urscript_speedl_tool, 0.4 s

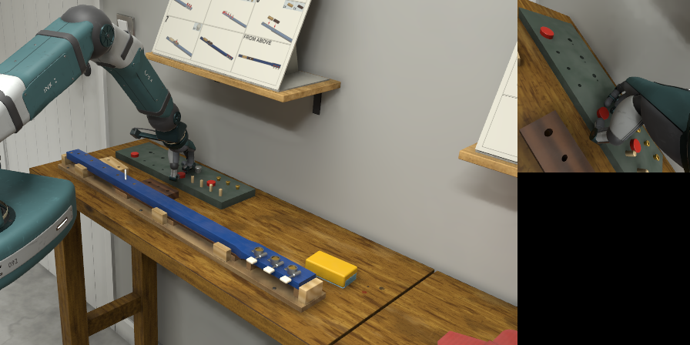R -169 661 1485, 0 100 0, 39 0 92, 17, tips 17 24 106, 17 70 108, 6 44 74. Base. Camera 1547, 2 39 92, 100 -5 0

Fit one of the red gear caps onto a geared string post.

speedl(in_tool([0.000, 0.000, 0.000, 0.00, 0.00, 0.00]), a=5)
rq_move(231)
set_thumb([0.000, 0.000, 0.000])
set_index([0.003, -0.011, 0.000])
set_middle([0.000, 0.000, 0.000])
set_base([0.000, 0.000, 0.000])
